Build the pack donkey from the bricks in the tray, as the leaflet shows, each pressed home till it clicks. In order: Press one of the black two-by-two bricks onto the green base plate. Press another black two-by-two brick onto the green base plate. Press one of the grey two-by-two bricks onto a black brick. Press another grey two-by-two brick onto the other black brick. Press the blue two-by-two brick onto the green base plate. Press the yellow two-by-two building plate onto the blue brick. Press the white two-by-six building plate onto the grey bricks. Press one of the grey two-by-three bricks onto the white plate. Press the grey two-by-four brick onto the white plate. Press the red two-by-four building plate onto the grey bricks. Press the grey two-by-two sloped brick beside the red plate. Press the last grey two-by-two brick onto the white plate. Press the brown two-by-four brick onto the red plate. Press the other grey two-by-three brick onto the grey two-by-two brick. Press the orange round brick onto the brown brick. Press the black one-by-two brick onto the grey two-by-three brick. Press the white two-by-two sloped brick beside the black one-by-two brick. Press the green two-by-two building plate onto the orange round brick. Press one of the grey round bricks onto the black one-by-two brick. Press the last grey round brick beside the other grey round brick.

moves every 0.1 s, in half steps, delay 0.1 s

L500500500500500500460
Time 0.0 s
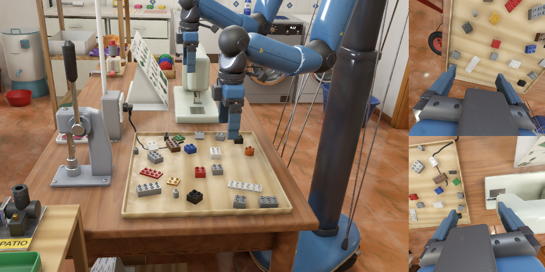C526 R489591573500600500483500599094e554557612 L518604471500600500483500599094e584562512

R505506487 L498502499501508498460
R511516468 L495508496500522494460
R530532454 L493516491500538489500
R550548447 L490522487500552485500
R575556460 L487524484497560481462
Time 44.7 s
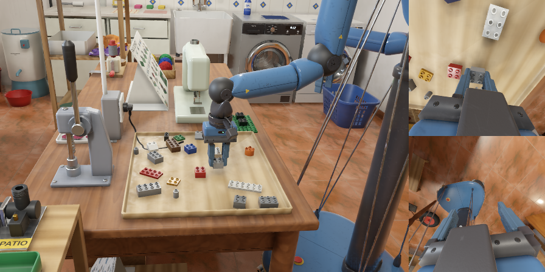C526 R632623624500600500566500575094e690557570 L514640491500600500599500514030e589564512

L527474610500502500500
L531488622
L531496626502502499500
L532498628
L532496628
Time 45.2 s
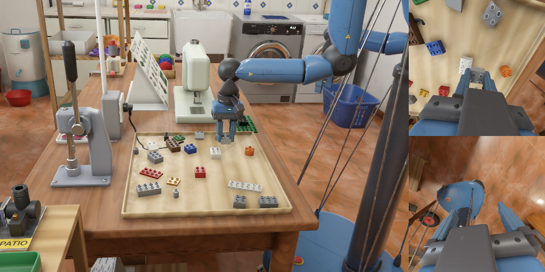C526 R632623624500600500566500575094e690557570 L522635522500600499599500512030e600564513

L534496627502502499500
L532496628
L532498628
L532496628504502498500
L530496629
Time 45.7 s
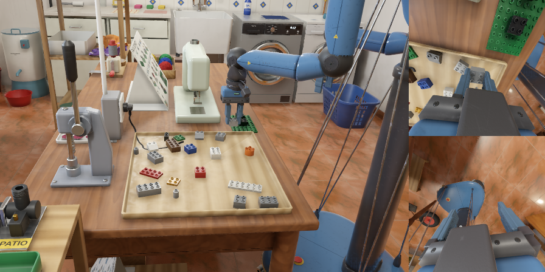C526 R632623624500600500566500575094e690557570 L531634557500600499599501511030e596564511

L530496629502502499500
L532496628
L531494622502502499500
L526496608
L518508576
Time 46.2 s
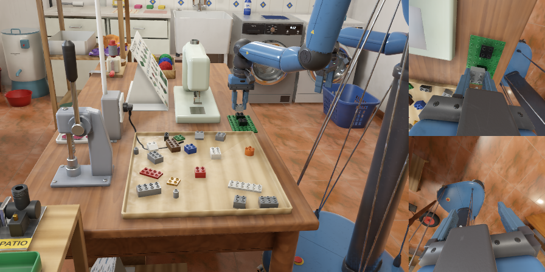C526 R632623624500600500566500575094e690557570 L539633590500600499600500509030e585563523

L512518544
L505514518
hold
hold
hold
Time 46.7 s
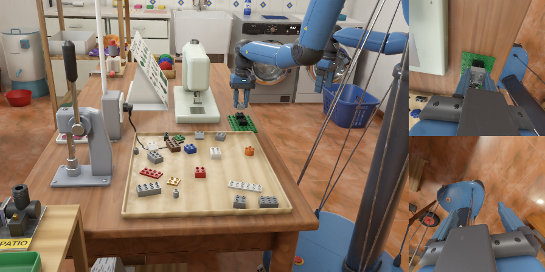C526 R632623624500600500566500575094e690557570 L541636599500600500600500509030e581562531

L503512501500502500500
L503524501
L500524500
L500518500
L500512500
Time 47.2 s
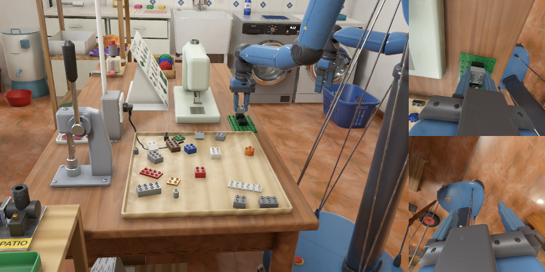C526 R632623624500600500566500575094e690557570 L542640598500600500600500508030e581562532

L500510500
hold
hold
hold
L500508500
L500514500
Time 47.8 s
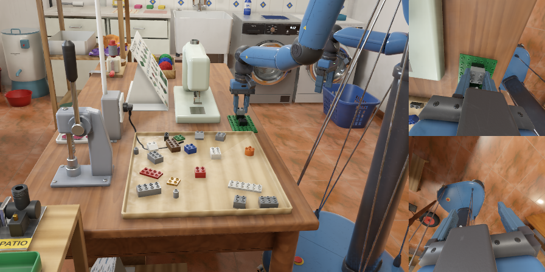C526 R632623624500600500566500575094e690557570 L542642599500600500600500508030e581561533

L500518500
L500516500
hold
L499516498
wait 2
L500508500
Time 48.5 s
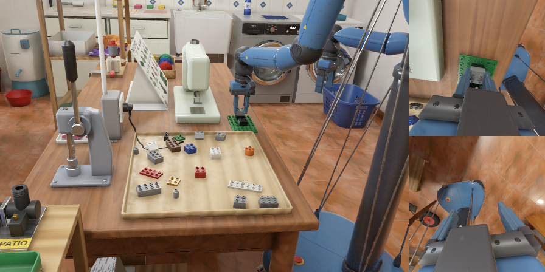C526 R632623624500600500566500575094e690557570 L542642599500600500600500508030e580561533

L499502498500500500510
hold
L502500499
L502500499
L500494500
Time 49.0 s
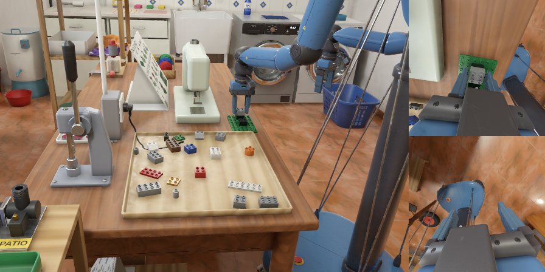C526 R632623624500600500566500575094e690557570 L542643599500600500600500508040e581562533

L500474500
L499454494500500500503
L495452457500502500500
L493462415500506500500
L492480387500506500500
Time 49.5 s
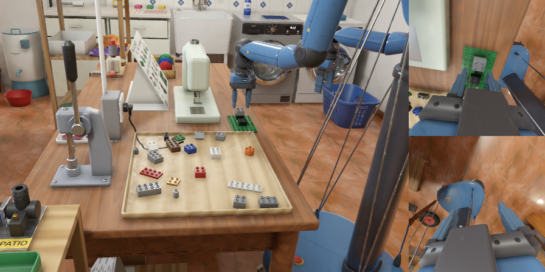C526 R632623624500600500566500575094e690557570 L541634592500600500600500507043e583563528

L491496373500506500500
L491502369500508500500
L487502369498508501500
L481504372498508501500
L475504373498508501500
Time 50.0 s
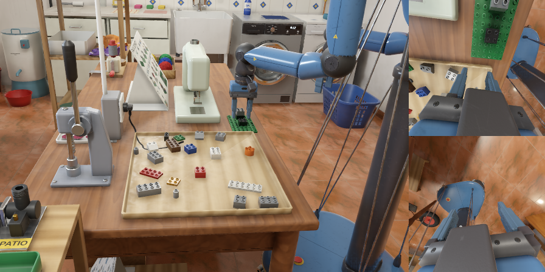C526 R632623624500600500566500575094e690557569 L537632558500600501600500500043e597564509

L461502376498506501500
L448502381498506501500
L443502381497506499500
L447502379497506499500
L461502376498506501500
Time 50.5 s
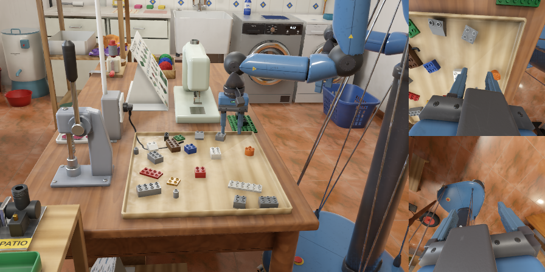C526 R632623624500600500566500575094e690557570 L525633526500600501600500494043e603564511

L480502373496508502500
L498502369496508502500
L516502369498506501500
L528502370497506499500
L533502371497508499500
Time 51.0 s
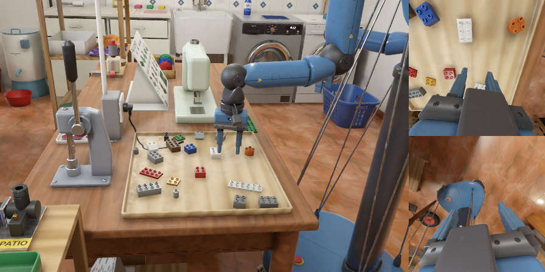C526 R632623624500600500566500575094e690557570 L522633495500600501599501489043e598564515

L530502373497508499500
L522502372497508499500
L511502376497508499500
L501504388497506499500
L497512422
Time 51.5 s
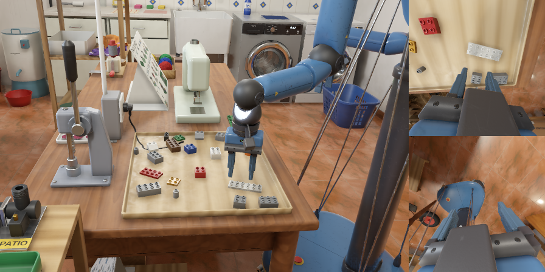C526 R632623624500600500566500575094e690557570 L528634457500600501598500481043e589564511

L497520456500502500500
L500514482
hold
L500500500497500499500
hold
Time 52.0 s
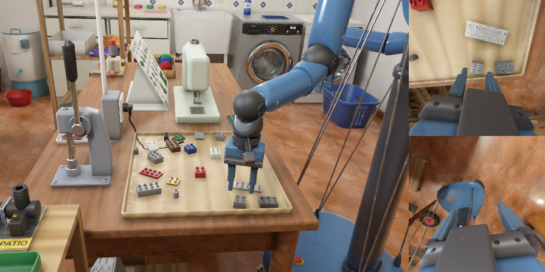C526 R632623624500600500566500575094e690557570 L527637449500600501598500480043e583563504

hold
L501524497
L501546497
L500548500
L500540500
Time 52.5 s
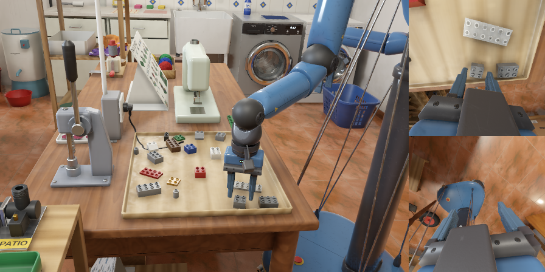C526 R632623624500600500566500575094e690557570 L527642449500600500598500480043e582563503

L500524500
hold
hold
L501498502500500500476
hold
L500500500
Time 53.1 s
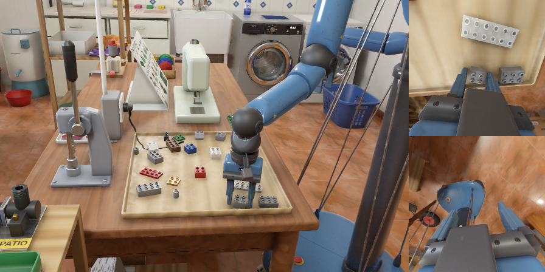C526 R632623624500600500566500575094e690557570 L527647449500600500598500480043e581563502

hold
hold
hold
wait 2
L500474500
L502450508
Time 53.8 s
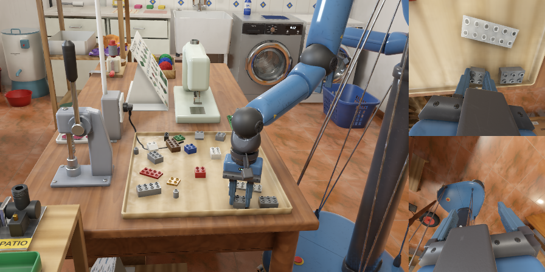C526 R632623624500600500566500575094e690557570 L527647449500600500598500480030e581563502

L505448543500498500500
L509460584500494500500
L504476614500494500500
L494488625502492499500
L479496627503492501500
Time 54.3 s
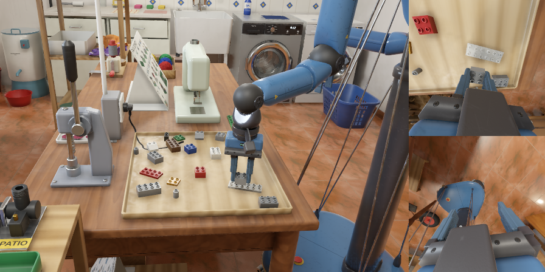C526 R632623624500600500566500575094e690557570 L528636464500600499599500483030e591564512

L467498624503492501500
L466498627503492501500
L473498628502492499500
L486496630502492499500
L498496632503494501500
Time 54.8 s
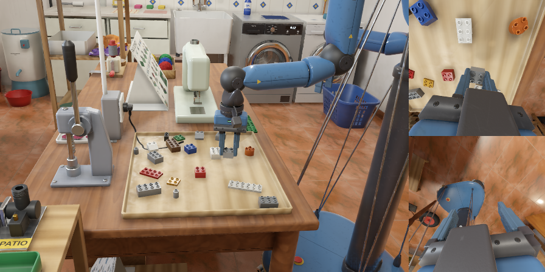C526 R632623624500600500566500575094e690557570 L521635498500600499600500491030e599564514

L520498630503494501500
L539498624503494501500
L560496613503494501500
L573496606502494499500
L564498611502492499500
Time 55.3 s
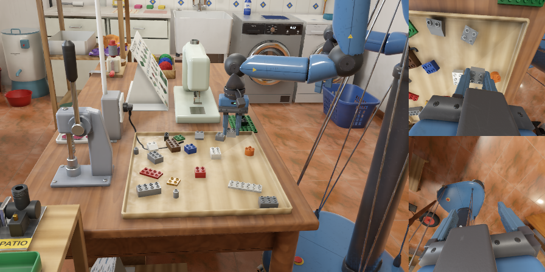C526 R632623624500600500566500575094e690557570 L529634532500600499600500497030e605563510

L548498619502492499500
L532496628502492499500
L521496629502492499500
L516496623502492499500
L514498611502494499500
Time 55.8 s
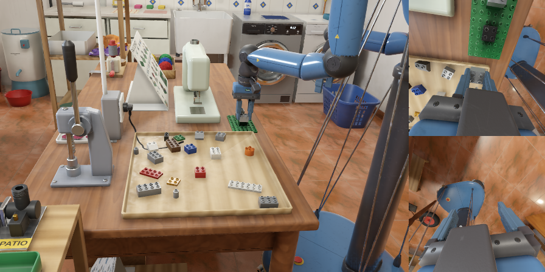C526 R632623624500600500566500575094e690557570 L541633564499600499600501504030e597564509

L510508578502496499500
L507518544
L503514519502498499500
hold
L500500500
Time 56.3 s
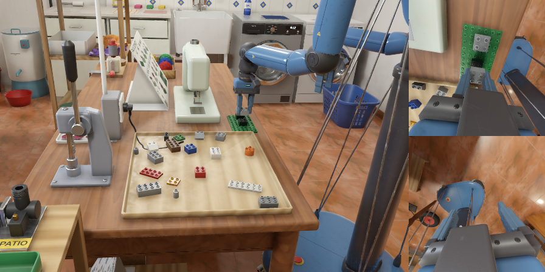C526 R632623624500600500566500575094e690557570 L543636582500600500600500508030e589564518

hold
L500502500
L498514501
L498526501
L498524501
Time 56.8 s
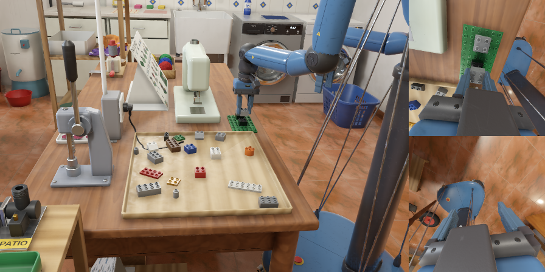C526 R632623624500600500566500575094e690557570 L543637582500600500600500508030e589564518

L500518500
L500514500
L500510500
hold
hold
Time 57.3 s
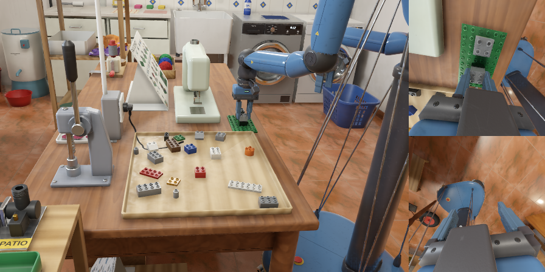C526 R632623624500600500566500575094e690557570 L543642583500600500600500508030e588564519

hold
L500510500
L500514500
L500516500
L500516500
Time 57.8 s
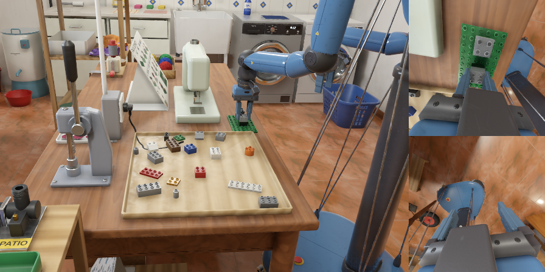C526 R632623624500600500566500575094e690557570 L543642583500600500600500508030e588564520

hold
hold
L500510500
L500502500499500498510
hold
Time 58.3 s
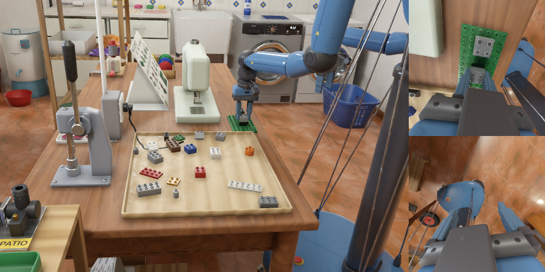C526 R632623624500600500566500575094e690557570 L543642583500600500600500508030e588564520

hold
hold
hold
hold
L500494500
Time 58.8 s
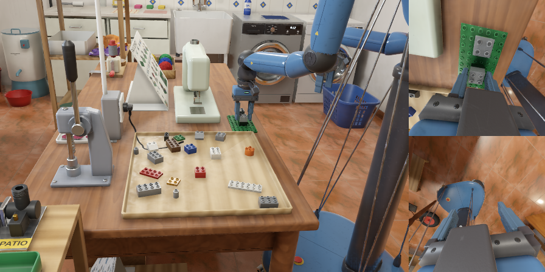C526 R632623624500600500566500575094e690557570 L543643583500600500600500508040e588564520

L499474498
L494456494500498500503
L477452469500494500500
L455460442500488500500
L435480421500484500500
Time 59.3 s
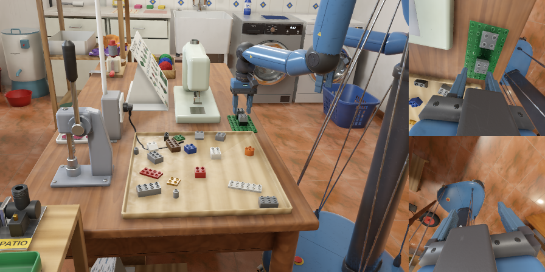C526 R632623624500600500566500575094e690557570 L539634578500600500599500511043e589564518

L424496409500482500500
L421504404500480500500
L421504404500480500500
L420504405498480501500
L421504404498480501500
